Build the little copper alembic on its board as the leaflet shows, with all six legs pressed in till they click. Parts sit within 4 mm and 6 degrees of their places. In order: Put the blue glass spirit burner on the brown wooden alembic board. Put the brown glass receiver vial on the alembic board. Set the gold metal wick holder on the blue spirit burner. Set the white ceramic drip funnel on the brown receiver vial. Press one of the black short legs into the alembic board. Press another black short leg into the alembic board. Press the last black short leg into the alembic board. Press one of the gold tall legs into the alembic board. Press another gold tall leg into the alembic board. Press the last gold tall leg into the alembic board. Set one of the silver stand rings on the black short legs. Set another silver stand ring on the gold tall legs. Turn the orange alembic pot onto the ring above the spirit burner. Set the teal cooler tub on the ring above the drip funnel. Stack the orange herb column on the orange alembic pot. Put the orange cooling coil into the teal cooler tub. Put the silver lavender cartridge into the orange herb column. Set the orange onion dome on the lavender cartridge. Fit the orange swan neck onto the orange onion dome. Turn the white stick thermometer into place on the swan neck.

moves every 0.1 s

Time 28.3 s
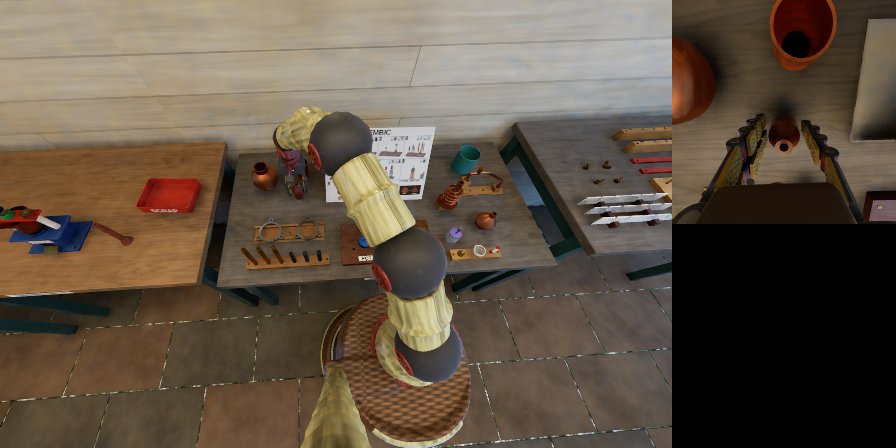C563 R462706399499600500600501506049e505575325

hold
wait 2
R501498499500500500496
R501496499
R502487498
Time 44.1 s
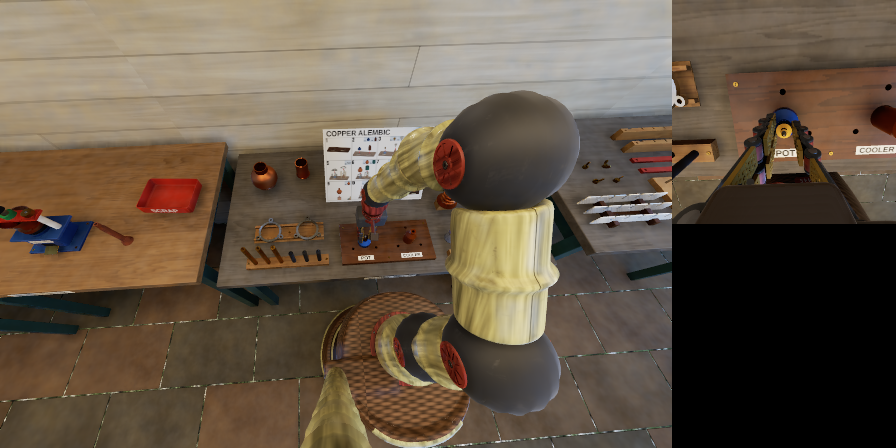C562 R530701341500600500600500506025e540542287

hold
hold
R500495499
R500486499
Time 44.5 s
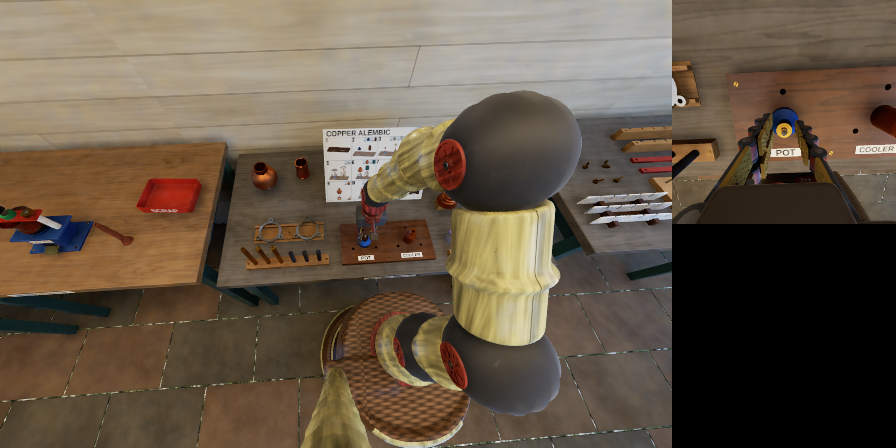C562 R530700341500600500600500506033e540542287

R503476499500500500524
R509466499
R520464497
R535469496
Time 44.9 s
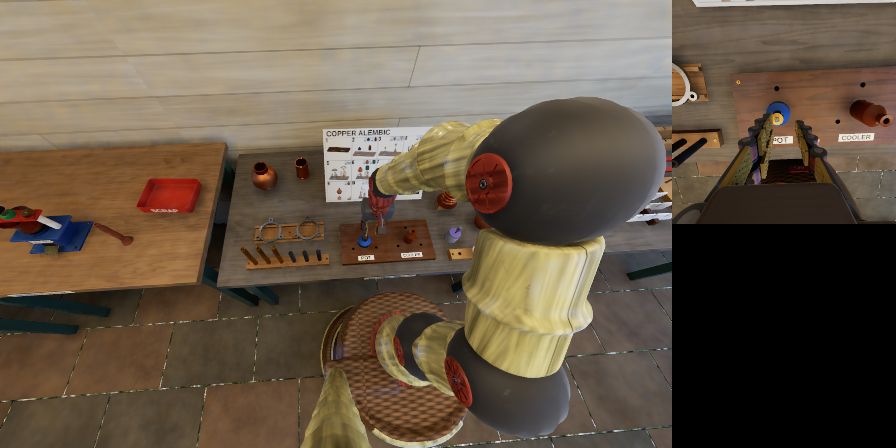C562 R535687341499600500600501506035e543537277

R549479494
R557488493
R559493493
R559497492
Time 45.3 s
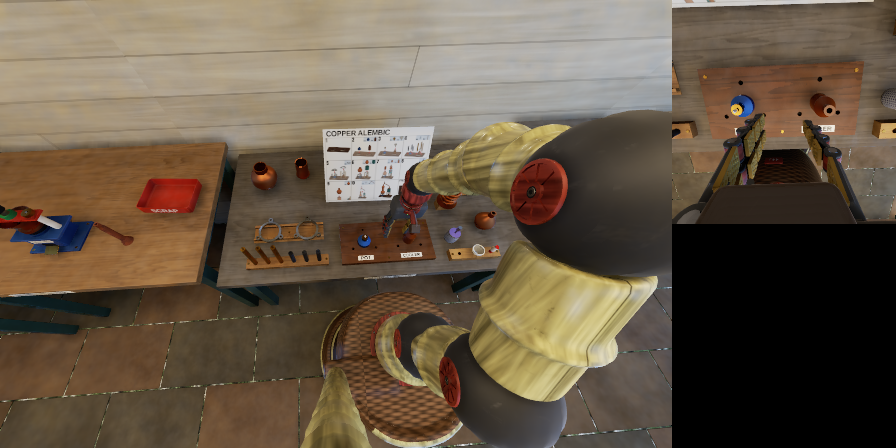C562 R556683338498600500600502506057e549534271

R559499492
R560500492
R560500493
R560500493
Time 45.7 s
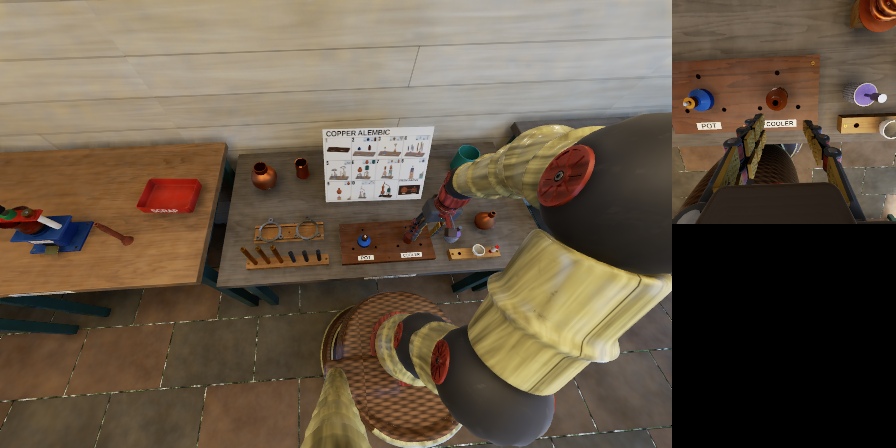C562 R577683335498600500600502506057e555535271

R559500492
R559500492
R559500492
R559501492500500498500
